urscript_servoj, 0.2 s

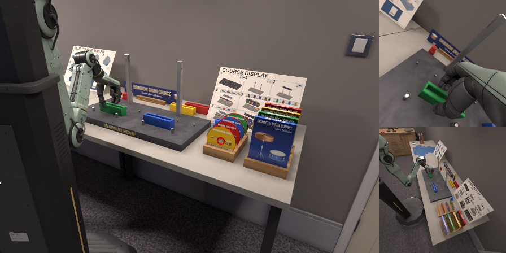R joints 2 5 135 -19 -106 19, 517 -58 73, -1 -1 -100, 85 -52 0, 46, tips 19 22 148, 31 87 150, 8 88 150, -14 50 70. Torso joints 544. Base. Camera -652 -425 485, 91 -4 -41, -2 -100 4
servoj([0.0269, 0.0870, 2.3479, -0.3257, -1.8495, 0.3331])
rq_move(153)
set_thumb([0.019, 0.022, 0.148])
set_index([0.031, 0.087, 0.150])
set_middle([0.008, 0.088, 0.150])
set_ring([-0.014, 0.050, 0.070])
set_torso([0.544])
set_base([0.000, 0.000, 0.0000])

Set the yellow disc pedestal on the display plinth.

servoj([0.0393, 0.1296, 2.3644, -0.3269, -1.9046, 0.3087])
rq_move(149)
set_thumb([0.019, 0.022, 0.149])
set_index([0.031, 0.090, 0.150])
set_middle([0.008, 0.090, 0.150])
set_ring([-0.014, 0.048, 0.077])
set_base([0.000, 0.000, 0.0001])
